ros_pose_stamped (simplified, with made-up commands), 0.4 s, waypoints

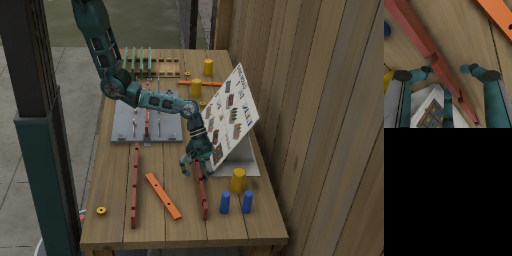R 441 -154 45, 0 0 -100, -52 85 0, 58, tips 0 -37 153, 32 19 153, -33 19 152. Base. Camera 280 -1291 1054, 9 81 -58, 100 -8 5
pose: {position: {x: 0.4415, y: -0.1535, z: 0.0451}, orientation: {x: 0.273, y: -0.962, z: 0.001, w: 0.002}}
gripper: {position: 0.0585}
thumb: {thumb_x: 0.0000, thumb_y: -0.0374, thumb_z: 0.1528}
index: {index_x: 0.0324, index_y: 0.0187, index_z: 0.1526}
middle: {middle_x: -0.0327, middle_y: 0.0189, middle_z: 0.1522}
base: {forward: 0.0000, left: 0.0000, turn_left: 0.000}

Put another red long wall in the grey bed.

pose: {position: {x: 0.4415, y: -0.1536, z: 0.0452}, orientation: {x: 0.273, y: -0.962, z: 0.001, w: 0.002}}
gripper: {position: 0.0398}
thumb: {thumb_x: 0.0000, thumb_y: -0.0274, thumb_z: 0.1528}
index: {index_x: 0.0253, index_y: 0.0140, index_z: 0.1547}
middle: {middle_x: -0.0237, middle_y: 0.0139, middle_z: 0.1523}
base: {forward: -0.0001, left: 0.0000, turn_left: 0.000}
